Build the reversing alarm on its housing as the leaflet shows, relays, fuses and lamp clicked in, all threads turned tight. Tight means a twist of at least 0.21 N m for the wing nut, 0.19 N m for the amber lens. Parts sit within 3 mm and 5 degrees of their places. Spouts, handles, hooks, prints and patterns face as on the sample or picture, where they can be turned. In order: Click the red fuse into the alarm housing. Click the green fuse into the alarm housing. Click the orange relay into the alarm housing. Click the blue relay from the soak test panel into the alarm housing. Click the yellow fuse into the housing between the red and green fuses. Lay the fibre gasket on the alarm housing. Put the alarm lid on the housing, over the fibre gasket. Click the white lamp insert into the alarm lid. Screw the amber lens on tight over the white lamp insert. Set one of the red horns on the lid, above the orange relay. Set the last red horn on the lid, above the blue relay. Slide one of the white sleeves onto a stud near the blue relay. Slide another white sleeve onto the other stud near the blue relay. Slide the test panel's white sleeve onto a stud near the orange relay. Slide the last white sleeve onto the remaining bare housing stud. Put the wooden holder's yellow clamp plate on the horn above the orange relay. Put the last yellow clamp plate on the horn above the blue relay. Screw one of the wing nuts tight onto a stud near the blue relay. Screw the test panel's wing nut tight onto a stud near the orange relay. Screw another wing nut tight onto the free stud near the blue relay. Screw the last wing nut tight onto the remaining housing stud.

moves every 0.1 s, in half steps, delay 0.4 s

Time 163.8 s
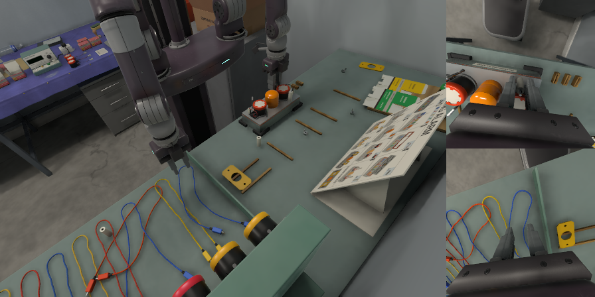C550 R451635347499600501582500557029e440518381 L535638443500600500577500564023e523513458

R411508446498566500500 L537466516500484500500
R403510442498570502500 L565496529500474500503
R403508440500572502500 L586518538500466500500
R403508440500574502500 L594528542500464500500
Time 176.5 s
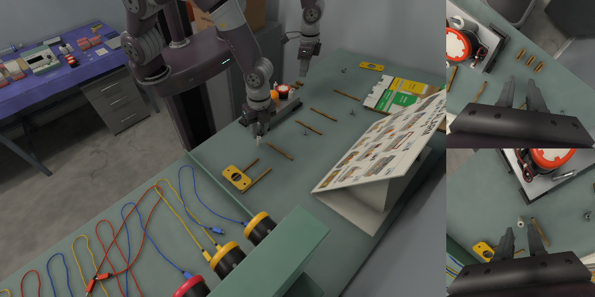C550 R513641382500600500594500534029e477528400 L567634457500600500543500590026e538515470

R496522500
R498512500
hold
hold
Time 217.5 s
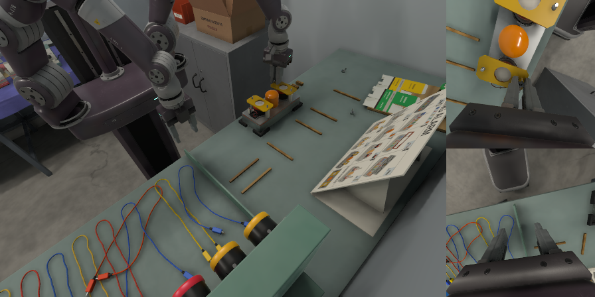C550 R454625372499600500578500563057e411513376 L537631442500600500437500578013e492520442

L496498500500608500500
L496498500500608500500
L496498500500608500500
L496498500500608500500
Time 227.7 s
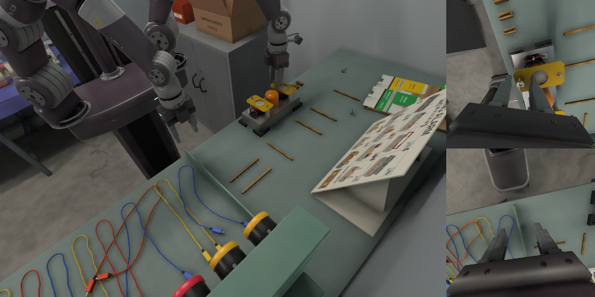C550 R454625372500600500578500563057e411513376 L537631442500600500539500408037e492520442

L498498500500392500500
L498498500502392500500
L498498500502392500500
L498496500500392500500
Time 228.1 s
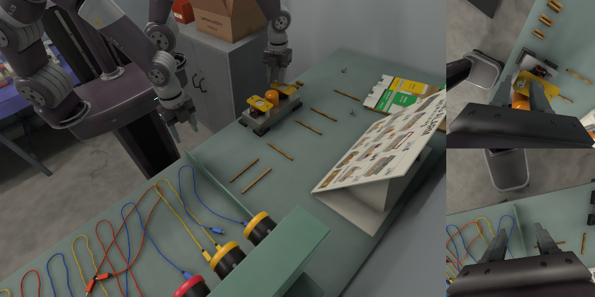C550 R454625372500600500578500563057e411513376 L537631442500600500594500465037e492520442

L498496500500392500500
L498498500500392500500
L498498500500392498500
L498498500500392498500
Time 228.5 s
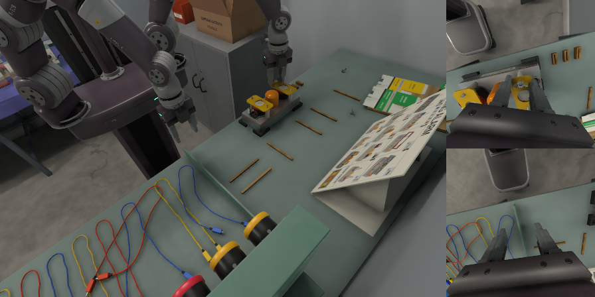C550 R454625372499600500578500563057e411513376 L537631442500600501589500545037e492520442

L496498500500392500500
L496498502500392500500
L498498502500392500500
L498498500500390500500
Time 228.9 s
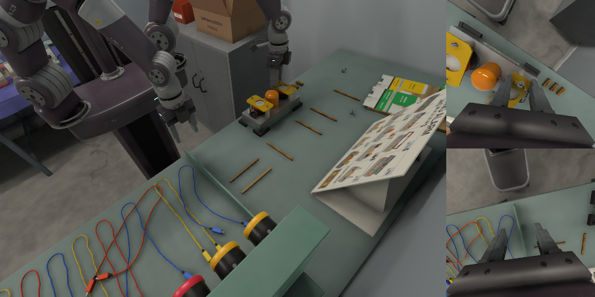C550 R454625372499600500578500563057e411513376 L537631442501600501527499596037e492520442

L498498500500390500500
L498498500500392500500
L496496500500392498500
L496496500500392498500
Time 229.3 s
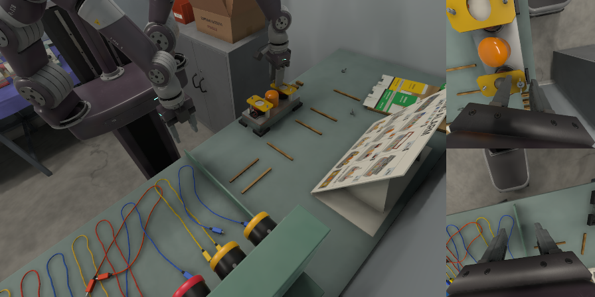C550 R454625372499600500578500563057e411513376 L537631442500600501447499585037e492520442

L496498500500392500500
L498498500500392500500
L498498500500392500500
L498498500500392500500
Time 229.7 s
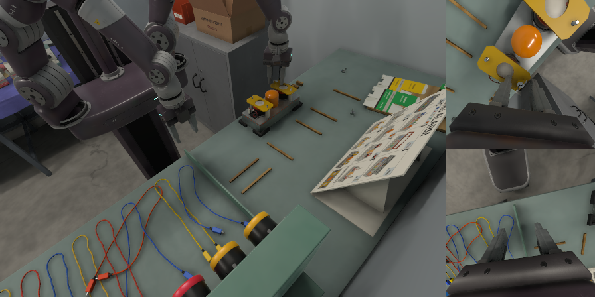C550 R454625372499600500578500563057e411513376 L537631442500600500402500519037e492520442

L496498500500392498500
L496498500502392498500
L496496500500398500500
L496496500500438500500
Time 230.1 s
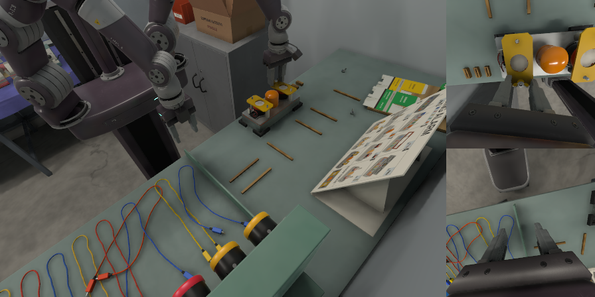C550 R454625372499600500578500563057e411513376 L537631442500600500420500440037e492520442

L498498500500478500500
hold
L498498500500502500463
hold
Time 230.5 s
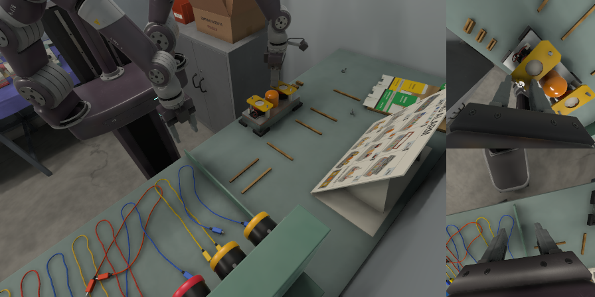C550 R454625372500600500578500563057e411513376 L537631442500600500475500403037e491520442

hold
hold
L496498500500508500500
L496498500500546500500
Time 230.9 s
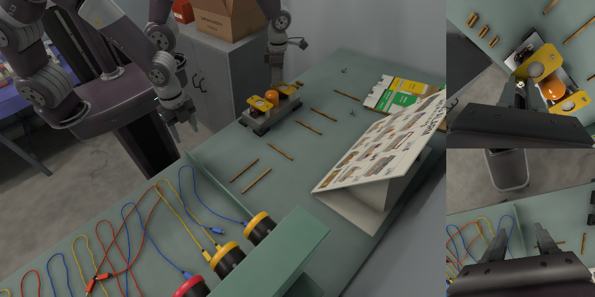C550 R454625372499600500578500563057e411513376 L537631442500600500476500403013e492520442

L498498500500586500500
L498500500500604500500
L498500500500608500500
L498500500500608500500
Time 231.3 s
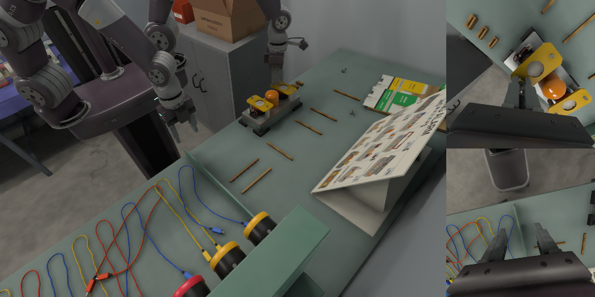C550 R454625372499600500578500563057e411513376 L537631442500600500462500407012e492520442

L498500500500610500500
L498500500500608500500
L498500500500608500500
L498500500500608500500
